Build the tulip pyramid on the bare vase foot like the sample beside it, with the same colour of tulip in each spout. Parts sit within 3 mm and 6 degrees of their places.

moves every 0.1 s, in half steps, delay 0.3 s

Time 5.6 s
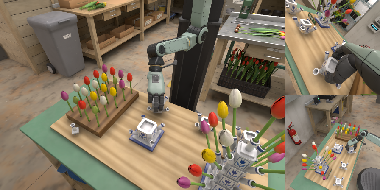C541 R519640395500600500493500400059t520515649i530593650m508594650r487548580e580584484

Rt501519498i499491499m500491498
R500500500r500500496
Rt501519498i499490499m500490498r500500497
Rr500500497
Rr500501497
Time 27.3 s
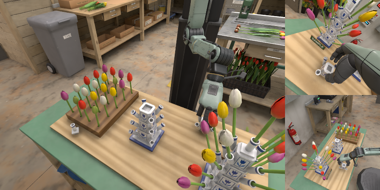C541 R570633363500600500459500409056t519519649i531594650m508594650r487549580e573585477

R500508500t500506500i500497500m500497500r500500499
Rt499496501i500501501m500501501r500500501
Rt500497500i500501500r500500501
Rt500499500i500497500m500498500
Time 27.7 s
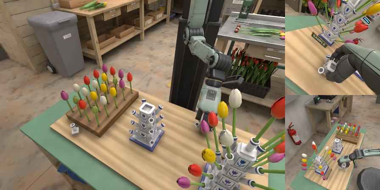C541 R570639363500600500459500409048t520524648i531591650m508591649r487549578e573585478

Ri500494500m500495500
Rt500501500i500495500
Ri500495500m500495500
Rt500499500i500494500m500495500
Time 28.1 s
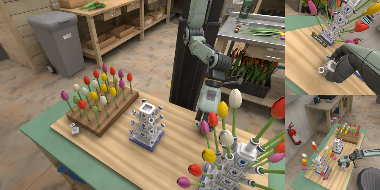C541 R570639363500600500459500409051t519521649i531591650m508591650r487548580e573585478

Rm500495500
Ri500499500m500495500
Rm500495500
Rt500508499i500496499m500498499r500500499
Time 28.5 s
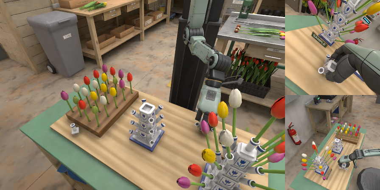C541 R570639363500600500459500409043t520522649i531584650m508585650r487548580e573585478

Rt501515498i499492498m500496498r500500496
Rt501521496i499490498m500494497
Rm500492497r500500496
Ri499490498m500491497r500500497
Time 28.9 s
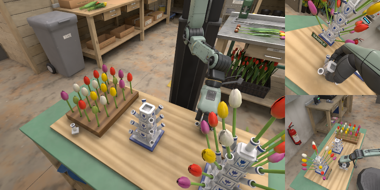C541 R570639363500600500459500409042t520521649i531582650m508581650r487548580e573585478

Rr500500497
Rr500500497
Rr500501497
hold
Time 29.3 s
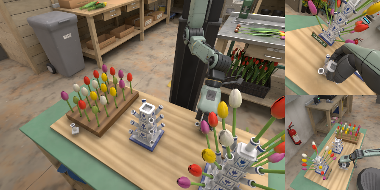C541 R570639363500600500459500409039t519524648i531581650m508582650r487549575e573585478

Rr500501497
hold
Rr500501497
hold
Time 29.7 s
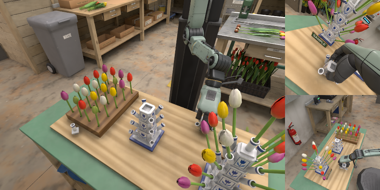C541 R570639363500600500459500409039t519524648i531581650m508582650r487549571e573585478

R500496500
R500486500t502519496r500501499
R497478503
R491474505500502500500
